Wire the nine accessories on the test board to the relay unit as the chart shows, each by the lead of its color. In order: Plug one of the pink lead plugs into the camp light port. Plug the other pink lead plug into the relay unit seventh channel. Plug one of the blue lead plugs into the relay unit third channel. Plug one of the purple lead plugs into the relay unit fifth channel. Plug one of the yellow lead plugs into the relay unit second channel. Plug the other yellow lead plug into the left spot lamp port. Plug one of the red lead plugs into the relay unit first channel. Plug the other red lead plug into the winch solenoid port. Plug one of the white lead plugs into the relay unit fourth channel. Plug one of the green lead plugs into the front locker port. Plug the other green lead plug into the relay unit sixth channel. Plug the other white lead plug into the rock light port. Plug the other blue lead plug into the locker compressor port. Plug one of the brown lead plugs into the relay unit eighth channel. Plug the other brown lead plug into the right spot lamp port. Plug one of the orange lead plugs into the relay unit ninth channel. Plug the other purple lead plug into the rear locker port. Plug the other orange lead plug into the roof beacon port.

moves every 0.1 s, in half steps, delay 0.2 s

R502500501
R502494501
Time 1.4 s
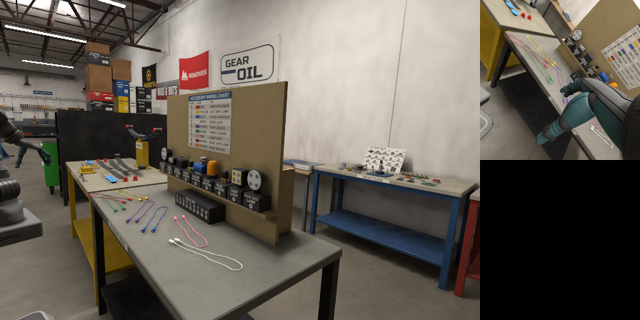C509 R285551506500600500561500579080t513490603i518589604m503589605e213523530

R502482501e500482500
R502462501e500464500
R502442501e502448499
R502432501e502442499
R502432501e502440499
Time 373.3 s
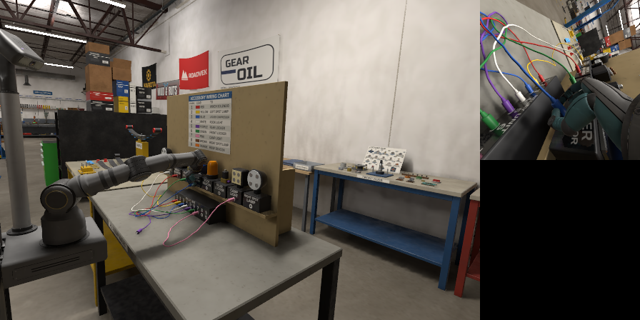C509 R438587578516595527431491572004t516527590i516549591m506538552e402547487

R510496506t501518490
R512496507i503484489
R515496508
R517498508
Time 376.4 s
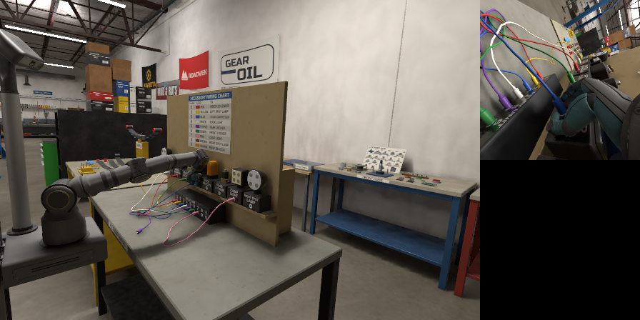C509 R440586579516595527431491572014t514521590i514559591m505537563e401550491

R491478490
R479458477m500499499
R455448456
R431448436m500500501
R417456415497504503500
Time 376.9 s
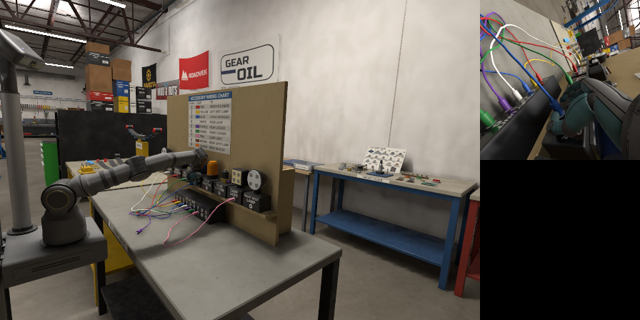C509 R439583578516595527431491572014t514521590i514559591m505537562e401548489

R415460400492510508500e471410369
R444464384484524517500
R479466375473536524500
R512468366467546530500
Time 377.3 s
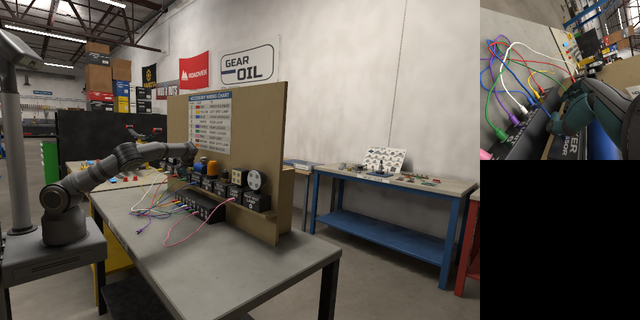C509 R428576565516595526433491574014t514521590i514559591m505537563e400534471

R532468365463552533500
R542470363465554530500
R546472361471552524500
R547474359479548516500
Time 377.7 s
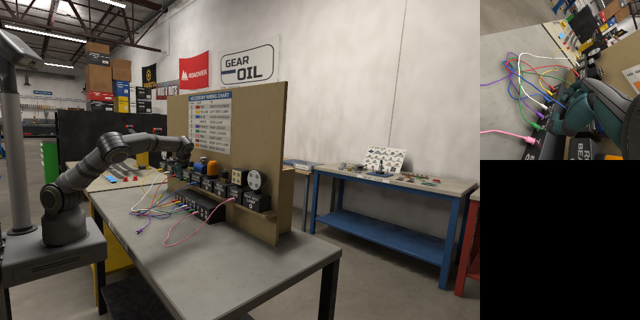C509 R429571543505600505456497590014t514521590i514558591m505537563e393523457

R545476358488546507500
R544480356495542497500
R542482356499538490500e429468434
R542484354506534482500
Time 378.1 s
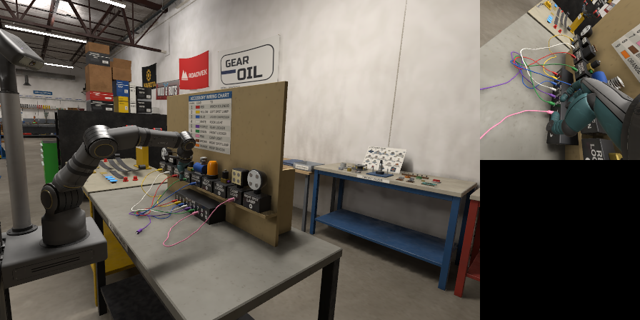C509 R435567525499600497477503597014t514521590i514559591m505537563e387519451

R540486355510532475500
R538488357515528469500
R536492362517526464500
R532494380516522467500
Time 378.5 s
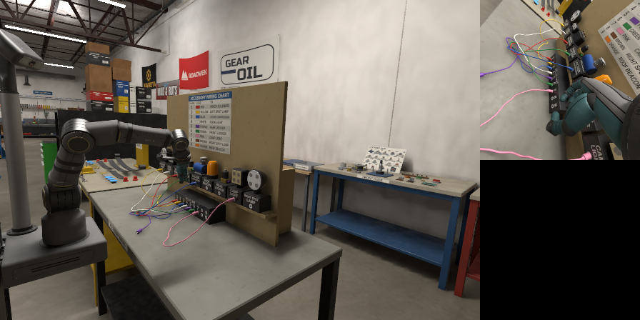C509 R442565504507600500495501600014t514521590i514559591m505537563e376514441

R526496402513518472500
R518496435509512481500
hold
hold
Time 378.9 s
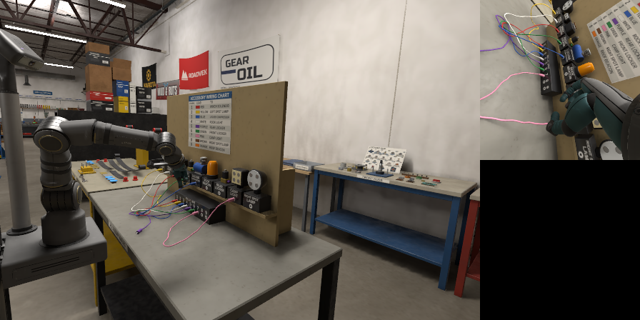C509 R447564486524597507505492600014t514521590i514559591m505537563e365513432

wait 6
R502502501
hold
hold
R501500502
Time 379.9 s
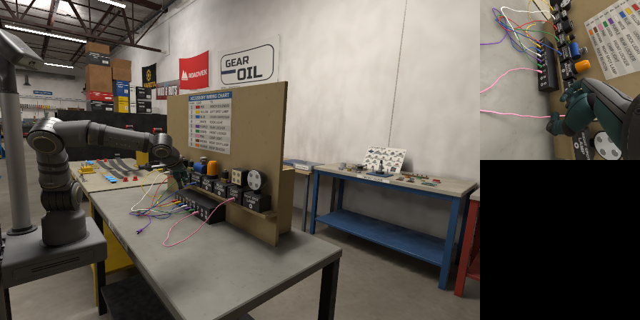C509 R448564483527596508507490599014t514521590i514559591m505537563e362514430

hold
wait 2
B497496500
B493489500
B487479500
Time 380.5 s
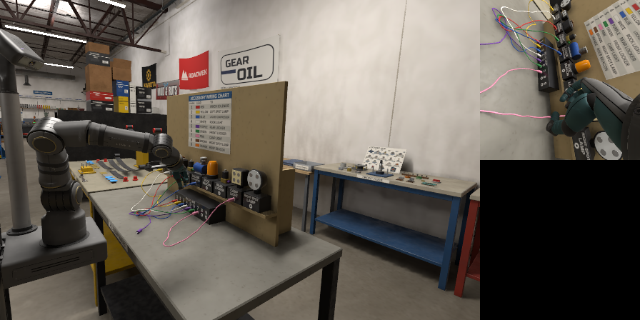C509 R448564483527596508507490599014t514521590i514559591m505537563e363514430

B482471500
B477463499
B473457499
B469450499
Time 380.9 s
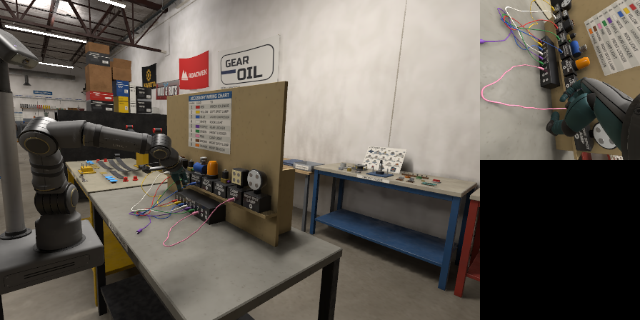C509 R450564473527596508507490599014t514521590i514559591m505537563e364514421

B466445500
B463441500
B462439499
B461437499
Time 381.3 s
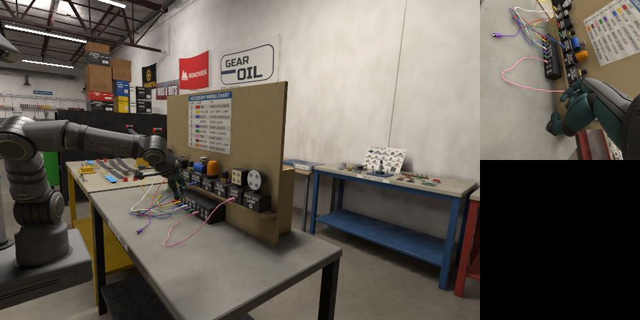C509 R454564446527596508507490599014t514521590i514559591m505537563e368514392

B460436499
B461437500
B462440500
B465444499
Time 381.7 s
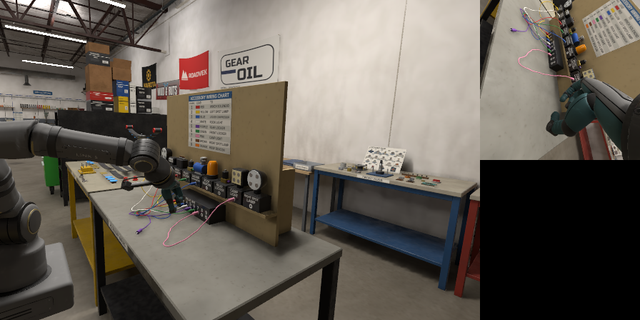C509 R457564419527596508508490599014t514521590i514559591m505537563e371514370

B467448499
B471454499
B475460500
B480468500
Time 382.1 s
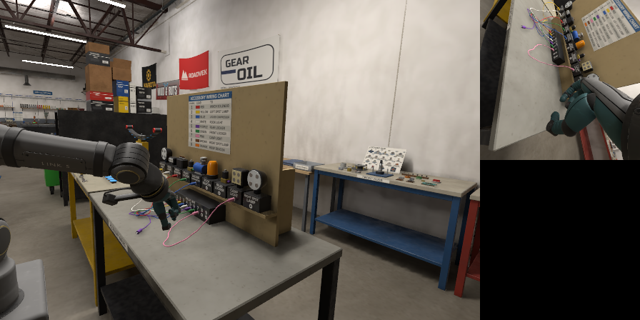C509 R461564393527596508508490599014t514521590i514559591m505537563e374514343

B485476500
B491485500
B496493500
B499497501
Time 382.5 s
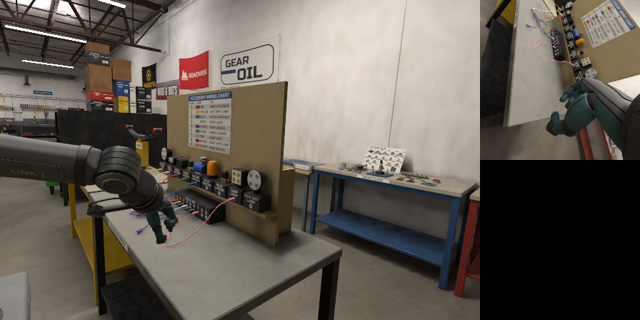C509 R463564378527596508508490599014t514521590i514559591m505537563e376514327

B500495503
B500491506
B500486509
B501482513
